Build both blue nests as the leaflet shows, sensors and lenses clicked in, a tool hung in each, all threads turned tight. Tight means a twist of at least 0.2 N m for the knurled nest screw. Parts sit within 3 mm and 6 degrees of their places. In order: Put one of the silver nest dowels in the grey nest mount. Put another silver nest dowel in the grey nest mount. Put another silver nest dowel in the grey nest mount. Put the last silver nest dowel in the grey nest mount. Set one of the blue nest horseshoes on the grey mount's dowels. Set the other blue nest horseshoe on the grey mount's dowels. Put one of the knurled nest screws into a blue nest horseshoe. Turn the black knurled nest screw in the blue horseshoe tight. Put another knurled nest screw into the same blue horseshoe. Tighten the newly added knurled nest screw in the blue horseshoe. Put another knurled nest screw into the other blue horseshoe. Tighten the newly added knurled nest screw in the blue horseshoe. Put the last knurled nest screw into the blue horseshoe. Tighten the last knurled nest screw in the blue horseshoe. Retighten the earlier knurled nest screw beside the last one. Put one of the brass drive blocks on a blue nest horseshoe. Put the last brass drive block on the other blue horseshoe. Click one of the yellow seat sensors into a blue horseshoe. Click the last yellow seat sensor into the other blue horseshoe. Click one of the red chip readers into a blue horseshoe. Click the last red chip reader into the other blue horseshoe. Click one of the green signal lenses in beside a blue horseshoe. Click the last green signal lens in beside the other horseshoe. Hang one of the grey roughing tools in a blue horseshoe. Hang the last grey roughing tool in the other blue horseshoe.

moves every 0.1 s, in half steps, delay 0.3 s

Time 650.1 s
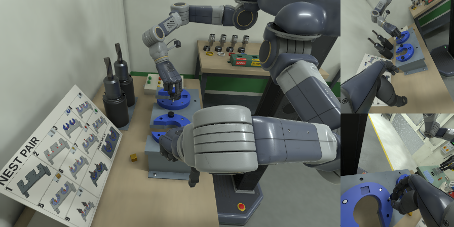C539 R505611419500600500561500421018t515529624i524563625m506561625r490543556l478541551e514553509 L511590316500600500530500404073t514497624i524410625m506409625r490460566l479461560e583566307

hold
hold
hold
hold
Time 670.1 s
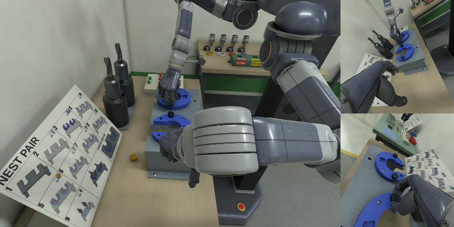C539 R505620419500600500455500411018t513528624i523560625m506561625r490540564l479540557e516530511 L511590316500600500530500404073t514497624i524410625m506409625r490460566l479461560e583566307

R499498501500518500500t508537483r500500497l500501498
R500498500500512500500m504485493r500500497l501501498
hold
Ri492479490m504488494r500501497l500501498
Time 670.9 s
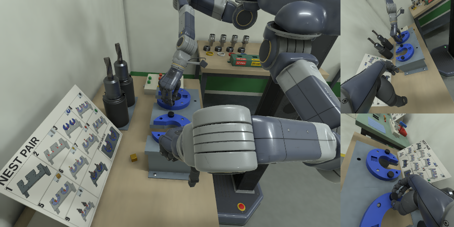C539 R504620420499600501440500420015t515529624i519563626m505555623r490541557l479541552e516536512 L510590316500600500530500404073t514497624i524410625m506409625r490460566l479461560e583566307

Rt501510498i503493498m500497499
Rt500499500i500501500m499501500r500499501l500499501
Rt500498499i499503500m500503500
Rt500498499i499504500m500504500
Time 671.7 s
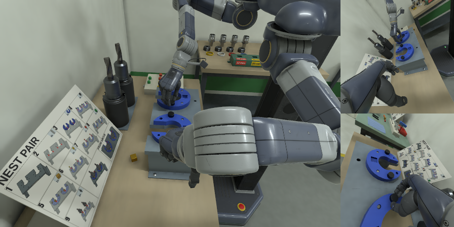C539 R505620419500600500440500420025t514524624i518567626m505560624r490541557l478541552e515536512 L511590316500600500530500404073t514497624i524410625m506409625r490460566l479461560e583566307

Rt500499500i504502499m501506500r500500503l500499502
Ri504500500m501499500r500500502l501498504
Rr500500502
Rr500500502
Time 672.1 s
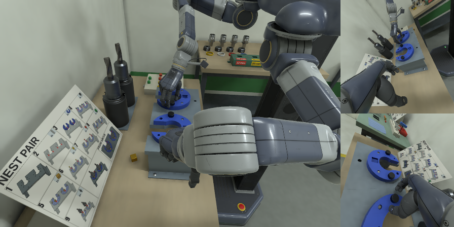C539 R505620419500600500440500420048t515515625i520576626m505579625r490541562l478540555e515536512 L511590316500600500530500404073t514497624i524410625m506409625r490460566l479461560e583566307

Rr500500502l500500502
hold
Rr500499501
Rr500499501
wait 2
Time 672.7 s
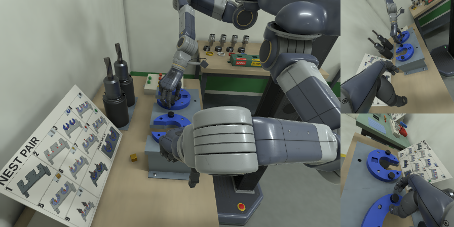C539 R505620419500600500440500420045t515517624i523576626m506577625r490540566l478539560e515536512 L511590316500600500530500404073t514497624i524410625m506409625r490460566l479461560e583566307

hold
R504498501
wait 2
R503500503
hold
R503500503500496500500
R503498503500490500500e501486499
R500498503500482500500e503474497
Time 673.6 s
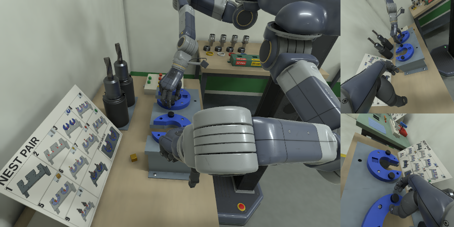C539 R505620419500600500440500420045t515517624i523576626m506577625r490540566l478539560e515536512 L511590316500600500530500404073t514497624i524410625m506409625r490460566l479461560e583566307

R501500501500472500500
R501500501500472500500
R500498503499480501500e504468487
R500498503499488501500
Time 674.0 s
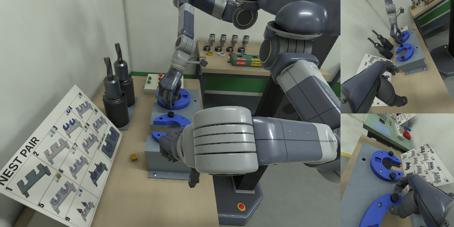C539 R505620419500600501452501412045t515517624i523576626m506577625r490540566l478539560e516531511 L511590316500600500530500404073t514497624i524410625m506409625r490460566l479461560e583566307

hold
hold
hold
Rt500505500i500495499m500496500
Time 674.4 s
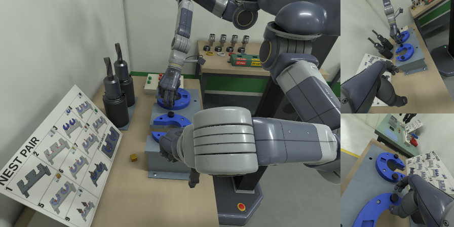C539 R505620419499600500462500408045t515517624i523576626m506576625r490540566l478539560e517526509 L511590316500600500530500404073t514497624i524410625m506409625r490460566l479461560e583566307

hold
Ri500496500m500496500
Rt500503500m500499500l501500499
Rt500511498i500495499m500495499r500500498l501500498
Rt500501500i500499500m500499500r500501500l501500500
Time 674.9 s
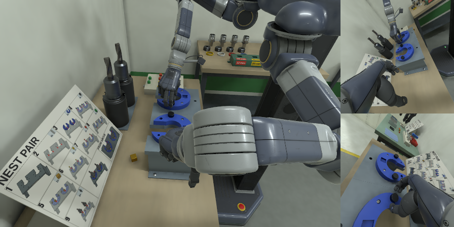C539 R505620419500600500462500408036t516521624i523571625m506573625r490540566l478539560e517527509 L510590316500600500530500404073t514497624i524410625m506409625r490460566l479461560e583566307

Ri500501500r500500501
Rt499496501r500500501l500500501
R497498503
R490500507t500499500
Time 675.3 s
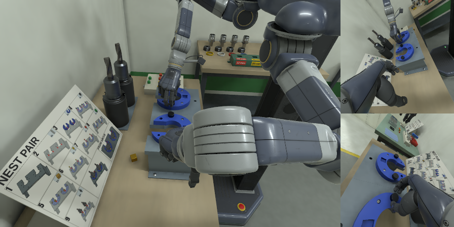C539 R505620419500600500461500408031t515524624i523570625m506571625r490540566l479539559e517527509 L511590316500600500530500404073t514497624i524410625m506409625r490460566l479461560e583566307

R480500500
R470498485
R494498475e490502470
R543500467e490502470
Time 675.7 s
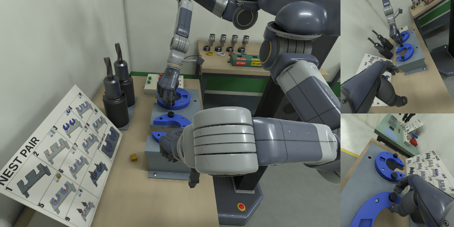C539 R503620420500600500462500408034t515522624i523571625m506571625r490540566l479539560e517526509 L511590316500600500530500404073t514497624i524410625m506409625r490460566l479461560e583566307

R568498490e497506497
R567498531t511505501e511506541
R525496555t512508500e521490551
R466500553t503502500e519488538
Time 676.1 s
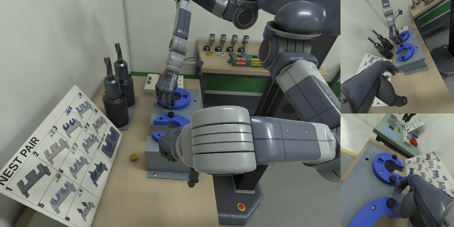C539 R506621416500600501462501408041t506516624i523571625m506571625r490540566l479539560e515526505 L510590316500600500529500404073t514497624i524410625m506409625r490460566l479461560e583566307

R435502518t499500500e502516516
R440502473m499491498e483530481
R485500449i499496500m500497500e478518457
R544498451500500500500i500499500m500499500e484508459
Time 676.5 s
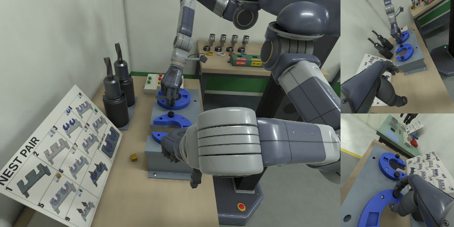C539 R503620422499600500462500408037t516523624i524575626m506573625r490540566l479539560e518527513 L511589316500600500530500405073t514497624i524410625m506409625r490460566l479461560e583566307

R569496486m500501500e497504494
R567496531t511505501m500501500e512502537
R522496555t512508500e521486545
R463500553t503502500e519470527
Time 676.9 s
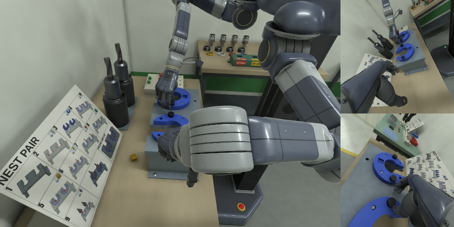C539 R506621416500600501462501408040t506516624i523571625m506571625r490540566l479539560e515530508 L510590316500600500529500404073t514497624i524410625m506409625r490460566l479461560e583566307

R434502520t499500500e503494500
R440504473m498491499e484518473
R486502448e478518454
R544498451m500499500e484508459
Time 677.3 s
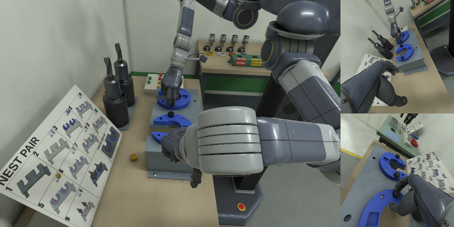C539 R503620422500600500462500407037t516523624i525575626m507574625r490540566l479539560e518527513 L511590316500600500530500405073t514497624i524410625m506409625r490460566l479461560e583566307

R569494486e497502494
R567494531t511505500
R522496555t512509500m500501500
R463500553t503502500
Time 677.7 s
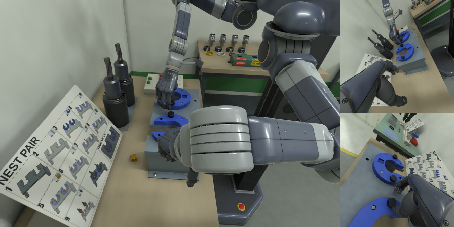C539 R506621416500600501462501408041t506516624i524571625m506571625r490540566l479539560e515530507 L510590316500600500529500404073t514497624i524410625m506409625r490460566l479461560e583566307

R447502526t499500500e506486506
R476502488t498499500m499491498e490514487
R504502473e485520478
R511498483m500499500
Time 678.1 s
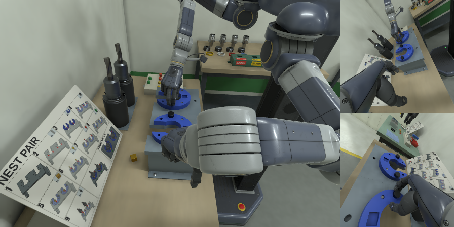C539 R505620423500600500462500407037t516523624i525576626m506574626r490540566l479539560e518527514 L511590316500600500530500405073t514497624i524410625m506409625r490460566l479461560e583566307

hold
Rm500501500
hold
R501500501t500505500i500495500m500495500
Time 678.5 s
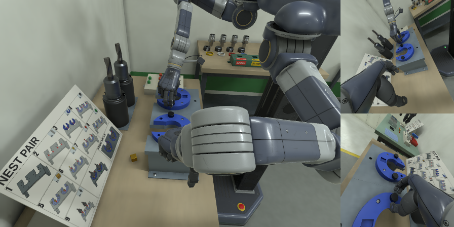C539 R505620419500600500462500408034t515523624i524571625m506571625r490540566l479539560e517530511 L510590316500600500530500404073t514497624i524410625m506409625r490460566l479461560e583566307

R504500501m500495500
R506500500t500505500i500495500m500495500
R506500500t500499500i500495500m500495500
Rt500499500i500495500m500495500
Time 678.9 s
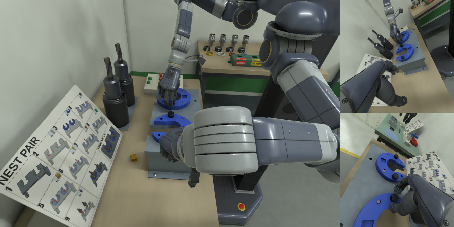C539 R505620419500600500462500408028t515525624i524568625m506568625r490540566l479539560e517530511 L510590316500600500530500404073t514497624i524410625m506409625r490460566l479461560e583566307

Ri500495500m500495500
Ri500495500m500499500
Ri500495500
R503500503500502500500i500494500m500501500
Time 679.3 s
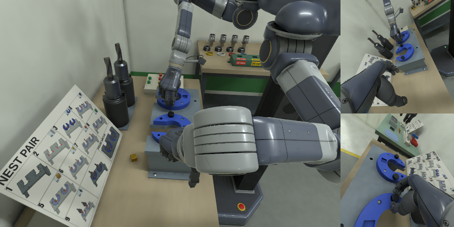C539 R505620419500600500462500408023t515525625i524562625m506563626r490540566l479539560e516530511 L511590316500600500530500404073t514497624i524410625m506409625r490460566l479461560e583566307

R503500503500506500500t501508499i499497499m500496499
R503500503500512500500t502518496i498493497m500491497r500500497l500500498
R503500503500518500500t502524493i498490495m499488495l501500497
R503498503500520500500t503526491i498487495m499487494r500500497
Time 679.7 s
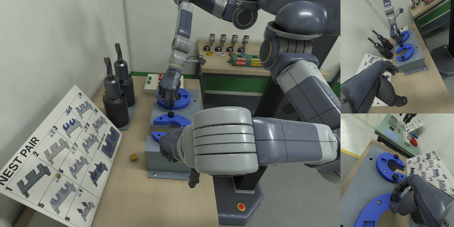C539 R505620418500600500460500408021t515525625i524559626m506563625r490540566l479539560e516531511 L511590316500600500530500404073t514497624i524410625m506409625r490460566l479461560e583566307

R501498501500522500500t504527490m499486493r500500497l501501497
R501498501499520501500i497488495r500500497
R501498501499514501500t506530488i497486494m499484492r500500497l500500498e497508497
R500498503500510500500t507533486i497485493m499482491r500500497l500500498
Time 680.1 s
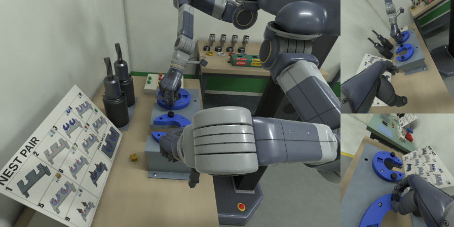C539 R506620419500600500447500415017t513528624i524557625m506562625r490540563l479539556e516536513 L510590316500600500530500404073t514497624i524410625m506409625r490460566l479461560e583566307

Rt508536484i496483492m499480490l500500498
Rr500501497l500501498
Rl500501498
Rt509536484
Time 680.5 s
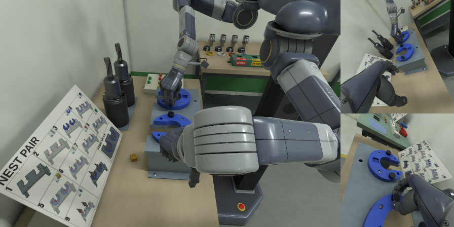C539 R506620419500600500440500420016t512529624i525557625m507562625r490540559l479540554e515537512 L511590316500600500530500404073t514497624i524410625m506409625r490460566l479461560e583566307

hold
R500498503500504500500r499501499l500501499
R500498503500508500500
R500498503501512501500
R500498503501514501500t511537483r500502499
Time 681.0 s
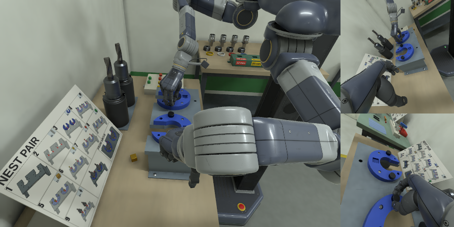C539 R506620418500600500440500420017t512528624i522557625m508562625r490541557l479541552e515537512 L511590316500600500530500404073t514497624i524410625m506409625r490460566l479461560e583566307

R500498503500514500500
R500498503500514500500
R501498504499514501500
R501498504500514500500t512537483i498484493m497479489
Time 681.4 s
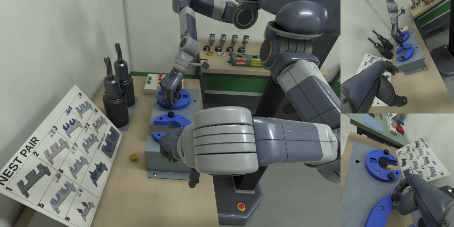C539 R506620418500600500435500424017t511528624i522557625m508562625r490542556l478542551e515539511 L511590316500600500530500404073t514497624i524410625m506409625r490460566l479461560e583566307

R501498504500514500500
R500498503500516500500
R501496501500514500500i497482492m505485492
R501496501501514501500
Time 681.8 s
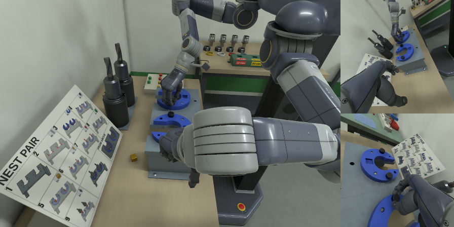C539 R506620418500600500427500432016t512529624i523557625m502561625r490543556l478542551e514542510 L511590316500600500530500404073t514497624i524410625m506409625r490460566l479461560e583566307

R501498501500514500500e495498485
R504498499500514500500m502483491
R504498499500514500500
R504498499500514500500
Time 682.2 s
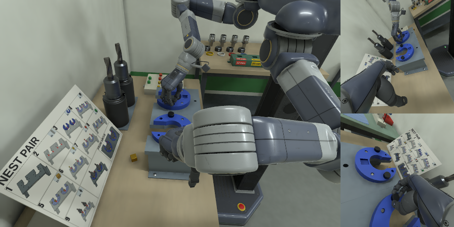C539 R505620419500600500420500439014t513530624i527557625m503560624r490543556l478542551e514544509 L510590316500600500530500404073t514497624i524410625m506409625r490460566l479461560e583566307

R504498499500514500500
R503498500499514499500m501481490
R503498500499514499500
R503498500500514500500t514535484i493483492m501480490
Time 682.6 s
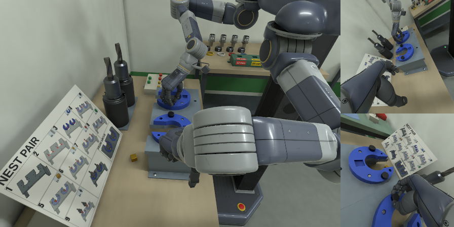C539 R505620419499600501414500449014t512530623i527556625m504562625r490543556l478542551e513545506 L511590316500600500530500404073t514497624i524410625m506409625r490460566l479461560e583566307

R503496500500514500500
R503496500500514500500
R501496499500514500500t515535483i492482491m505483491
R501496499500514500500
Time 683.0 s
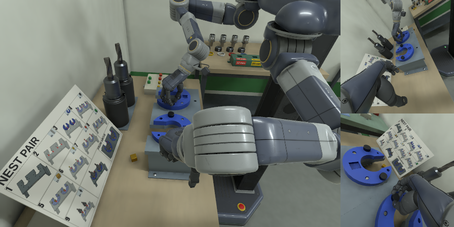C539 R505620419500600500409500458013t511530623i527556625m501560624r490543556l478542551e512546504 L511590316500600500530500404073t514497624i524410625m506409625r490460566l479461560e583566307

R501498501500516500500
R499500510503514500500t499529486i500481492m504478490e497496486
R512498514501510499500t495513494i503483493
R514498514t493509496
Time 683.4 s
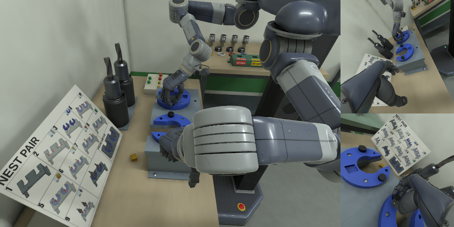C539 R505620417499600499406499467000t524549617i518555624m502560625r490543556l478542551e511548500 L511590316500600500530500405073t514497624i524410625m506409625r490460566l479461560e583566307

Rt491510495i499482492m504486493
Rt490511494m504486493
Ri496481492m504486493
Rt491510495i498480492m504486493
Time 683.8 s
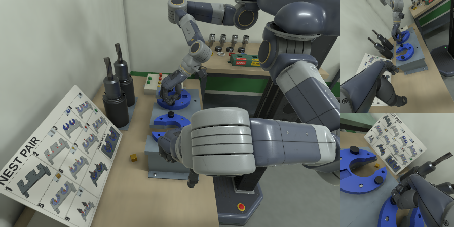C539 R504620418499600499404499473000t531554615i523555624m501554623r490543556l478542551e511547499 L510590316500600500530500404073t514497624i524410625m506409625r490460566l479461560e583566307

Rt489506498i498483493m501488494r500501498l500501499
Rt485500501i494490497m499492497l500501498
Rt484493503i495494499m500496498r500501498
Rt484485505i497498500m502500500r499501498l500501498
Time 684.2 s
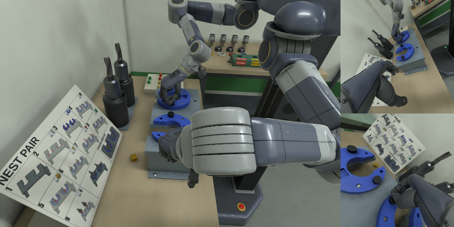C539 R503620419498600500403498474000t534553615i526553625m506553623r490543556l478542551e511547500 L510590316500600500530500404073t514497624i524410625m506409625r490460566l479461560e583566307

Rt487482505i500499500m501500500r500500501l500500501
Rt490489504i500495499m500496499r500499503l501498503
Rt494504499i498487495m499488495r500498505l501498504
Rt499519491i497479490m499481490r500499503
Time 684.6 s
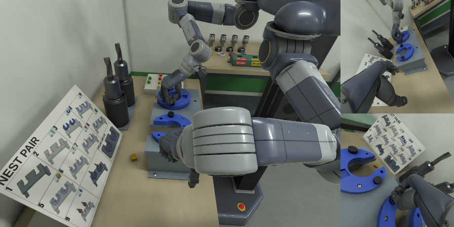C539 R504619418498600500404498474000t527549617i522556627m506556625r490544554l478543549e511547499 L510590316500600500530500404073t514497624i524410625m506409625r490460566l479461560e583566307

R501500501500500500500t499521490i496479490m499480489r500500501
Ri498479490r500501499l500500499
R511498503t501518491i497479490m498484491r500501498
Ri493482491l500501499
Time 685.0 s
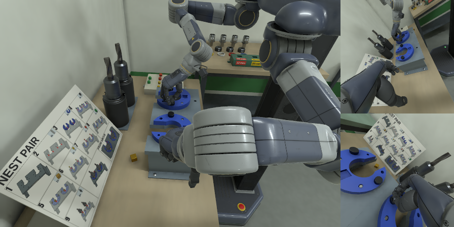C539 R503619418498600500404498474000t518549617i520555626m506555625r490542558l478541552e511547499 L510590316500600500530500404073t514497624i524410625m506409625r490460566l479461560e583566307

hold
Rt501513493i494485493m497487492
Rt499496500i499498498m499500497r500499502l501498502
Rt497474505i502514502m499515501r500498507l501497504
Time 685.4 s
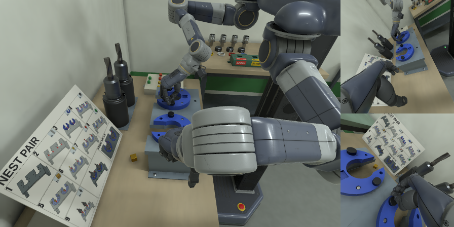C539 R503619418498600499403498474000t517551618i524553626m507552624r490543556l478542551e511547499 L510590316500600500530500404073t514497624i524410625m506409625r490460566l479461560e583566307

Rt496465505i504525502m498522502r500497508l501498507
Rt498467505i502520501m499522502
Rt499473503i500511499r500499504l500500504
Rt500487501m499504500
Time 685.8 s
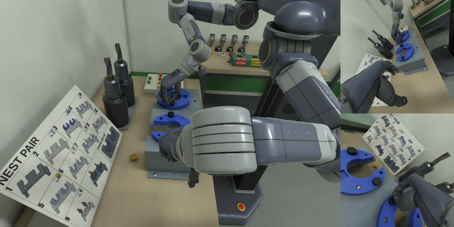C539 R503619418498600499404498474004t516542619i523561627m507560624r490541560l479539554e511547499 L511590316500600500530500404073t514497624i524410625m506409625r490460566l479461560e583566307

Rt500499501
Rt500504500i500500499
Rt500505500
Rt500503501i500499499
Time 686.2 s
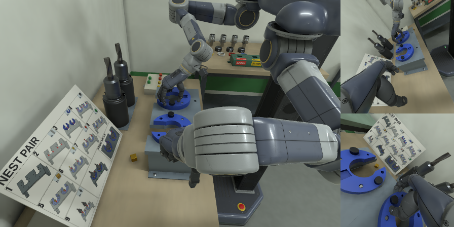C539 R504619418499600500404498474051t515512623i524577627m506577625r490540566l479539559e511547499 L510590316500600500530500404073t514497624i524410625m506409625r490460566l479461560e583566307

hold
hold
hold
hold
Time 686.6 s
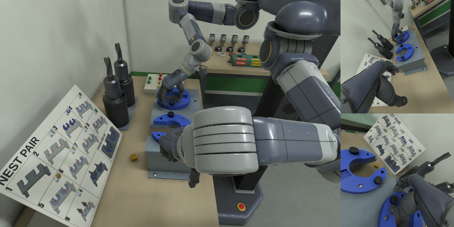C539 R504619418499600500404498473045t515516624i524577626m506576625r490540566l478539559e511547499 L511590316500600500530500404073t514497624i524410625m506409625r490460566l479461560e583566307

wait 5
R503500503500492500500
R503500503500480500500
R503500503500462500500
R503500503500446500500e514476546
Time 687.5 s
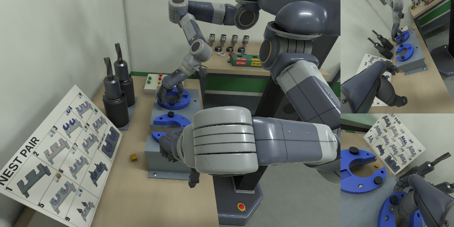C539 R504619418499600500404499473045t515517625i524576625m506576625r490540566l478539559e511547500 L510590316500600500530500404073t514497624i524410625m506409625r490460566l479461560e583566307

R504500504500434500500
R506500503500430497500e518458542
R504502501500432497500
R501500501500440500500e510444501
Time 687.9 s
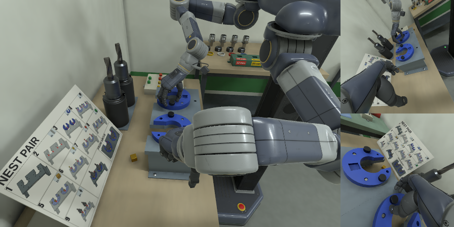C539 R504619418499600500418499443045t515517625i524576625m506576625r490540566l478539559e514542509 L510590316500600500530500404073t514497624i524410625m506409625r490460566l479461560e583566307

R501498501499456499500
R501498501499474499500
R501498501499488501500
hold
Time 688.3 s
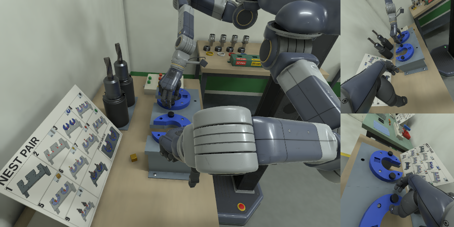C539 R505620419500600501454501411045t515517625i524576625m506576625r490540566l478539559e516531511 L510590316500600500530500404073t514497624i524410625m506409625r490460566l479461560e583566307

R503500503
hold
hold
hold
